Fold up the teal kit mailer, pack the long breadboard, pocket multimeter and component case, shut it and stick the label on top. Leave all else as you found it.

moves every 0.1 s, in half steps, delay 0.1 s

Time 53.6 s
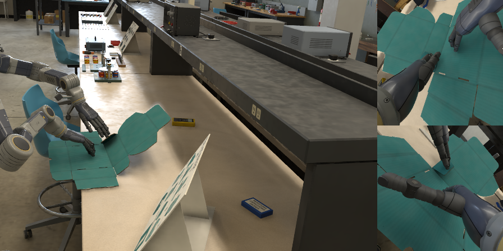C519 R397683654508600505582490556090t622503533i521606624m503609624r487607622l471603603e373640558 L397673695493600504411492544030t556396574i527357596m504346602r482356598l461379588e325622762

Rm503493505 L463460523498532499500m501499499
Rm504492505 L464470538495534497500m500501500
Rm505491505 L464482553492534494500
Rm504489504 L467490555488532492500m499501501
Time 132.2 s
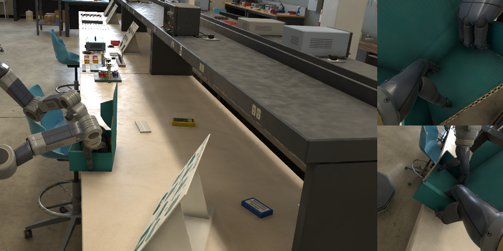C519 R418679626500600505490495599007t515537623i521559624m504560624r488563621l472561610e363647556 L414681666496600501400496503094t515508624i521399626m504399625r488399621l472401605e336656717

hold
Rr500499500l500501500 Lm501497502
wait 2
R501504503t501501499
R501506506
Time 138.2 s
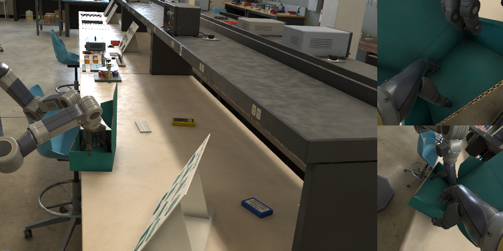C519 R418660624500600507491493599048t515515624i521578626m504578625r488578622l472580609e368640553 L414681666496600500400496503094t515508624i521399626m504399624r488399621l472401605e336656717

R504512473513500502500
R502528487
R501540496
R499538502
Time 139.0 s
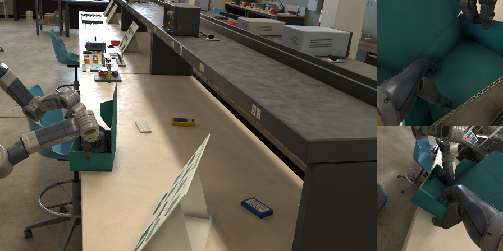C519 R418665619500598521491479597049t515515624i521580626m504578621r488578622l472580609e361647553 L413680666496600500400496503095t515508624i521399626m504397625r488399621l472401605e336656717

Ri500496499
Ri500495500m501498506 Lm500503502
Ri500495499
R504528498t500495500i500501500m501505507r500505500l501503500
R503504495m501507507e511484491 Lm500504502
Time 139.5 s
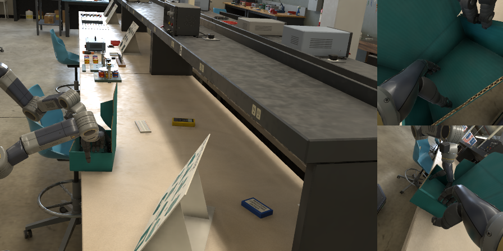C519 R418664620500598522490478597048t515515624i521579625m504577622r488578622l472580609e361647554 L413680666496600500400496503095t515508624i521399626m504397625r488399621l472401605e336656718

R502476494i500502500m501509507l500503500e519474486
R500468493495502507500i500502500m501508504l500503500e514478490
R498470489502506508500m500502499
R496478478507514515500i500502500m499498497
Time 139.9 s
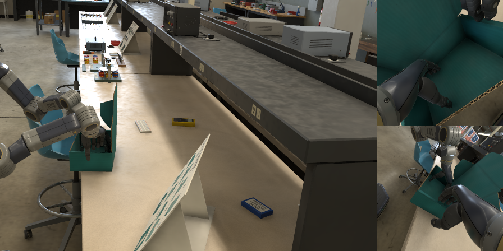C519 R418660618498598519491481598058t515511624i521581625m505585630r488583622l473584609e363644552 L414681666496600501400496503093t515508624i521399626m504400625r488399621l472401605e337656718

R492486470512520521500m499497496
R492492465515522525500
R495492465515524525500
R495494468515524525500
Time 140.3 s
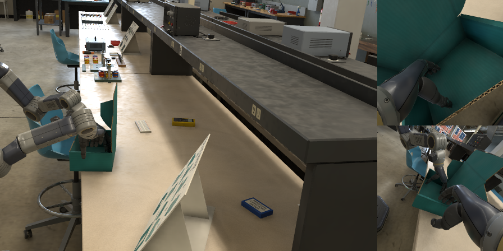C519 R417656612487595528508472596058t515511624i521583625m504583626r488583622l473586609e359645550 L414681666496600501400496503094t515508624i521399626m504399625r488399621l472401605e337656718

R497496469515524525500
R502496470515524525500
R506498470515524525500e482504495 Lm501501502
R511496474515524525500
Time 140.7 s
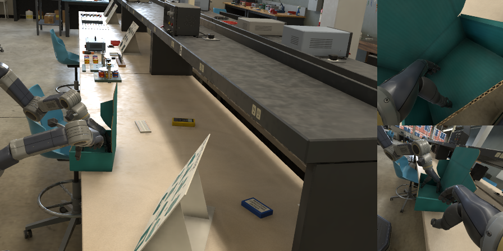C519 R416655605476588542531466589058t515511624i521583625m504583625r488583622l473586609e353648550 L414681666496600501400496503094t515508624i521399626m504399625r488399621l472401605e337656718

R518496478515524525500
R524496480515522525500
R528496480515522525500 Lm501501503
R533496484515524525500
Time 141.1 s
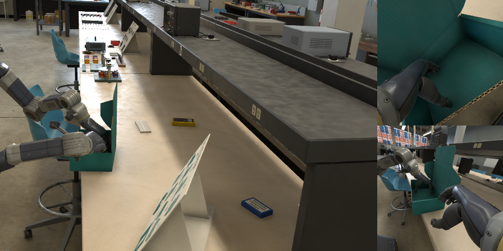C519 R419654600470577557553464577058t515510624i521583625m504583625r488583622l473586609e351648549 L414681666496600501400496503094t515508624i521399626m504399625r488399621l472401605e336656718

R536496486515526525500
R537496489515524525500
R537498492516524523500
R539500496516524523500
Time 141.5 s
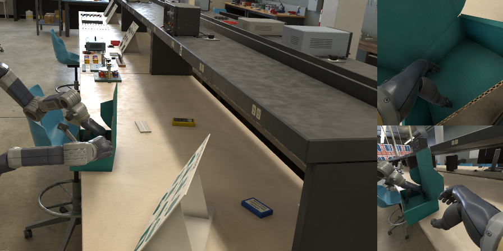C519 R427652597468563571572468561058t515510624i521583625m504583625r488583622l473586609e353648550 L414680666496600501400496503094t515508624i521399626m504399625r488399621l472401605e336656718

R539500500515524525500e503500502 Lm500500502
R540502506515524525500e502502501
R539504510515526525500
R542504517515526525500
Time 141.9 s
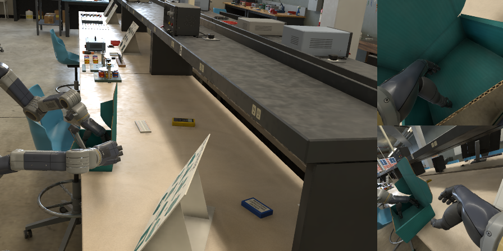C519 R436651597471548583587477543058t515510624i521583625m504583625r488583622l473586609e354649551 L414680666496600501400496503094t515508624i521399626m504399625r488399621l472401605e336656718

R546502522514526522500
R551504525514526522500 Lm501500502
R553504529515524525500
R551504528512518521500
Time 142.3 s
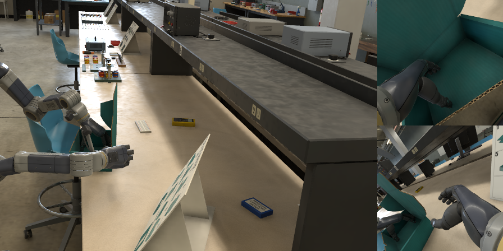C519 R446652601481534592597490524058t515510624i521583625m504583625r488583622l473586609e355651554 L414680666496600501400496503094t515508624i521399626m504399625r488399621l472401605e337656718

R543504532509510516500e523490509
R521504551503502509500e519494508
R495504567501494503500e508506513
R472500561502488494500
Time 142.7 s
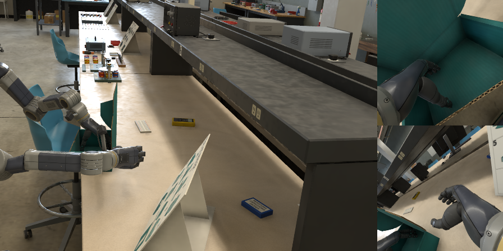C519 R455652610485525595599501516058t515510624i521583625m504583625r488583622l473586609e360650557 L414680666496600501400496503094t515508624i521399626m504399625r488399621l472401605e336656718

R458498544501486488500
R446500521501486481500
R438502509500490478500 Lm500499502
R444502508500494483500
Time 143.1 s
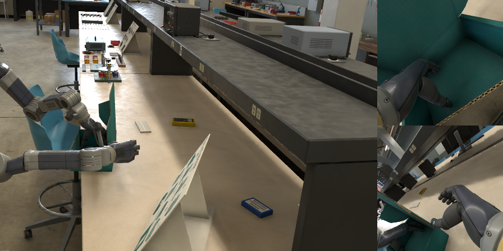C519 R446652619478526594597493525056t515512624i521583625m504583625r488583622l473586609e357654560 L414680666496600501400496503094t515508624i521399626m504399625r488399621l472401605e336656717

R455504513500498490500
R465502519t500493500e468516507
R473496525501498503500t500491500
R481484531499498512500t501491500
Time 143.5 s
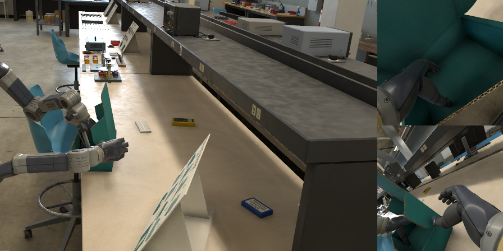C519 R437653621479528594595484526052t514516624i521583625m504583625r488583622l473586609e347660562 L414680666496600501400496503094t515508624i521399626m504399625r488399621l472401605e336656717

R491472535499500519500t501492500 Lm501499502
R502464540498500520500
R509464543498500518500t502497500
R508478530499500512500t503500500
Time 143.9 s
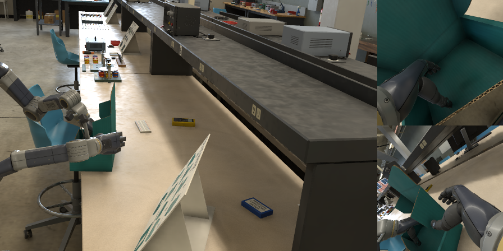C519 R434647628475526593596496527062t513506624i521583625m504583625r488583622l473586609e349659561 L414681666496600501400496503094t515508624i521399626m504399625r488399621l472401605e336656717

R502492511t503502501
Rt503504501
Rt503504501
Rt502505500i500495500m500496500r500496500l500495500
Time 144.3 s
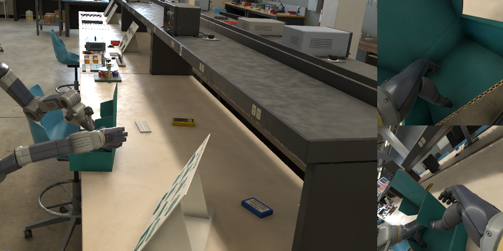C519 R435644631473525593596501528062t514506624i521583625m504583625r488583622l473586609e352657560 L414681666496600501400496503094t515508624i521399626m504399625r488399621l472401605e336656718

R502500504500502500500t500504500m500495500r500495500
R501498506t500504500i500495500m500495500r500495500l499495500
R500498507499502502500t500505500i500495500m500495500r500495500l499495500
R500496507499504502500i500495500m500495500r500495500l500495500
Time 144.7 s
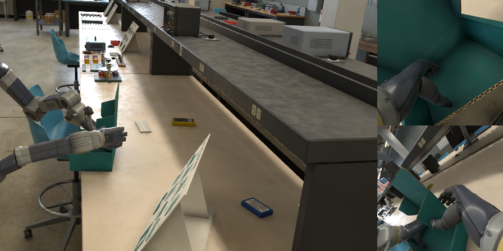C519 R435644631474525593596501527055t515509625i521578625m504579625r488579622l473581609e351657560 L414681666496600501400496503094t515508624i521399626m504399625r488399621l472401605e336656718

R499496509i500495500m500495500r500495500l500494500 Lm500499503
R499496509499504502500t501505500i500495500m500495500r500495500l500494500
R499496509501506503500t501505500i501500500m500495500r500495500l500495500
R499496512501506503500t502506500i500501500m500495500r500495500l500495500
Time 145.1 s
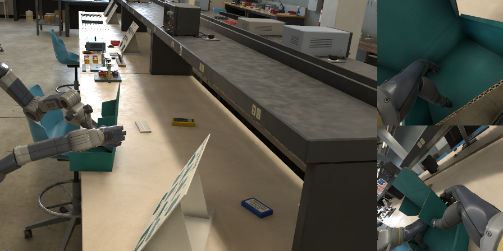C519 R435643633476526594597502525046t513512624i521573625m504573625r488573622l473574609e351657560 L414680666496600501400496503094t515508624i521399626m504399625r488399621l472401605e336656718

R499498512499506502500t502508499i500496499m500498499r500495500
R501500513500506500500t503508499e495500497
R503500514500506500500t502508499i500494499m500498499r500499500l500498500e494502498 Lm501498502
R504500515500508500500i500496500m500497500r500498500l500497500e496504502
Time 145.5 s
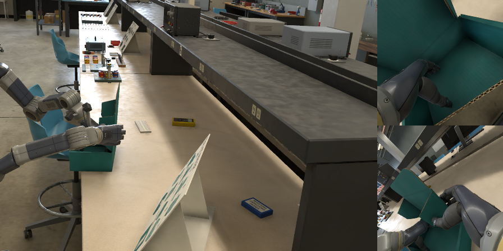C519 R435643634480525595598503520039t513516624i521571625m504570625r488568622l473569609e350658560 L414680666496600501400496503094t515508624i521399626m504399626r488399621l472401605e336656718

R504500515500508500500t501506500e495506504
R506500512500508500500t501506500i500497500m500498500l500498500 Lm501498501
R509500508500508500500i500496500m500498500r500499500l500498500
R509502508500506500500t501505500i500496500m500497500r500499500l500497500 Lm501499501
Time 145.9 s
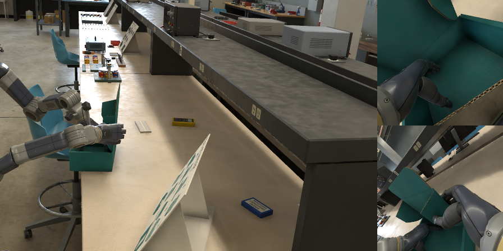C519 R436642637485525596599502514032t514521624i521567625m504567625r488566622l473566609e349659560 L413680666496600501400496503094t515508624i521399626m504399626r488399621l472401605e336656718

R507502507499504502500t501505500i500496500m500497500l500497500
R507500507499504502500t501506499i500497500m500497500r500499500l500497500
R505500506t501506499i500497500m500497500l500497500
R504502505500502500500t501506499i500497499m500497500r500499500l500497500
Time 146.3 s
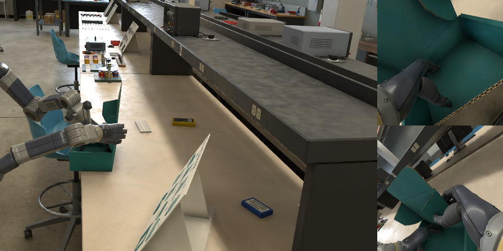C519 R438643638489526596599503511025t514524624i521563625m504564625r488565622l473563609e349659561 L413681666496600501400496503094t515508624i521399626m504398625r488399621l472401605e336656718

Rt501506499i500496499m500497500
R502500501t501507499i500495499m500497500r500499500l500498500
Rt501508498i500495499r500498500l500498500 Lm500500503
Rt501509498i500495499m500497499
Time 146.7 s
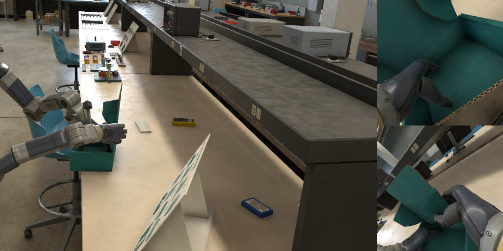C519 R438643638490525596599503510020t514526624i521561625m504561625r488564622l473560609e349659561 L413681666496600501400496503094t515508624i521399626m504398625r488399621l472401605e336656717

Rt501510498i500494499m500497499l500498500
Rm500496499r500498499
Rt501509498i500493498m500496499l500498500
Rt501510498i499493498m500495499l500498500
